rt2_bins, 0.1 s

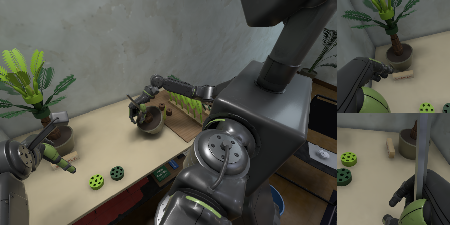R 464 10 156, -30 27 -92, 68 73 -1, 7, tips 15 32 123, 16 62 124, 7 45 64, -10 43 57, -21 41 52. L 393 371 332, 1 -35 -94, -100 0 -1, 96, tips 15 12 123, 21 -106 124, 4 -106 125, -13 -107 122, -28 -104 102. Base. Camera 28 416 745, 40 -64 -66, -80 -60 9

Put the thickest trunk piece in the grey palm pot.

0 128 128 128 128 128 128 252 128 128 128 128 128 128 128 128 128 128 128 128 128 128 128 128 128 128 128 128 128 0 128 128 128 128 128 128 128 128 128 128 128 128 128 128 128 128 128 128
